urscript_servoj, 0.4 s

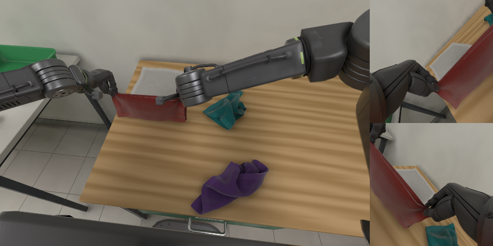R joints 105 12 -116 108 45 -63 101, 516 60 955, 17 4 -99, 95 24 17, 2, tips 14 29 104, 19 44 106, 3 43 107, -11 38 102, -23 40 92. L joints 94 78 -106 121 48 -43 52, 516 294 955, 17 -3 -98, -97 17 -18, 0, tips 15 -32 105, 19 -44 106, 3 -43 105, -10 -39 103, -24 -40 92. Torso joints 710. Base. Head 6 55. Camera 125 9 1369, 57 6 -82, 10 -99 0
servoj([1.8341, 0.2086, -2.0274, 1.8824, 0.7879, -1.1010, 1.7699]) # right
rq_move(248) # right
set_thumb([0.014, 0.029, 0.104]) # right
set_index([0.019, 0.044, 0.106]) # right
set_middle([0.003, 0.043, 0.107]) # right
set_ring([-0.011, 0.038, 0.102]) # right
set_little([-0.023, 0.040, 0.092]) # right
servoj([1.6477, 1.3535, -1.8513, 2.1095, 0.8450, -0.7571, 0.9140]) # left
rq_move(255) # left
set_thumb([0.015, -0.032, 0.105]) # left
set_index([0.019, -0.044, 0.106]) # left
set_middle([0.003, -0.043, 0.105]) # left
set_ring([-0.010, -0.039, 0.103]) # left
set_little([-0.024, -0.040, 0.092]) # left
set_torso([0.710])
set_base([0.000, 0.000, 0.0000])
set_head([0.1036, 0.9597])

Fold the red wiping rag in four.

servoj([1.8117, 0.2048, -2.0379, 1.8891, 0.7565, -1.1100, 1.7915]) # right
rq_move(255) # right
set_thumb([0.019, 0.070, 0.079]) # right
set_index([0.014, 0.017, 0.091]) # right
set_middle([0.005, 0.028, 0.098]) # right
servoj([1.6223, 1.3539, -1.8580, 2.1137, 0.8011, -0.7446, 0.9445]) # left
set_thumb([0.019, -0.072, 0.079]) # left
set_index([0.014, -0.018, 0.092]) # left
set_middle([0.004, -0.032, 0.099]) # left
set_ring([-0.010, -0.039, 0.102]) # left
set_little([-0.024, -0.039, 0.092]) # left
